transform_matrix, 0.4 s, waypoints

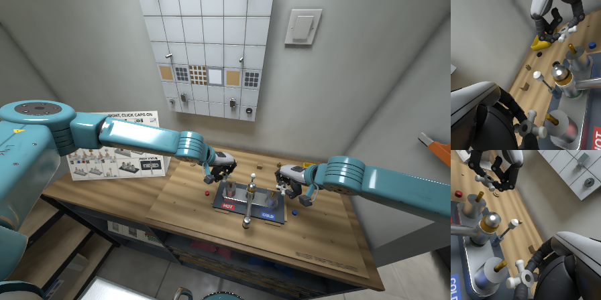R 484 -106 119, 0 0 -100, 81 59 0, 8, tips 18 30 107, 18 62 109, 6 44 63. L 485 109 122, 0 0 -100, -81 59 0, 8, tips 18 -30 107, 18 -62 109, 6 -44 64. Base. Camera 146 20 577, 72 18 -67, 24 -97 0
right matrix: -0.585 0.811 0.000 0.484 0.811 0.585 0.002 -0.106 0.002 0.001 -1.000 0.119; gripper: 0.008; thumb: 0.018 0.030 0.107; index: 0.018 0.062 0.109; middle: 0.006 0.044 0.063
left matrix: -0.586 -0.810 -0.002 0.485 -0.810 0.586 0.002 0.109 0.000 0.003 -1.000 0.122; gripper: 0.008; thumb: 0.018 -0.030 0.107; index: 0.018 -0.062 0.109; middle: 0.006 -0.044 0.064
base: 0.000 0.000 0.000

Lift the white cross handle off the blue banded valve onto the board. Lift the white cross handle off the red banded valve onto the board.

right matrix: -0.384 0.923 -0.002 0.511 0.923 0.384 0.001 -0.172 0.002 -0.001 -1.000 0.065; gripper: 0.000; thumb: 0.018 0.035 0.104; index: 0.019 0.054 0.104; middle: 0.006 0.045 0.062
left matrix: -0.374 -0.927 -0.001 0.513 -0.927 0.374 0.000 0.170 0.000 0.001 -1.000 0.066; gripper: 0.000; thumb: 0.018 -0.035 0.104; index: 0.019 -0.053 0.104
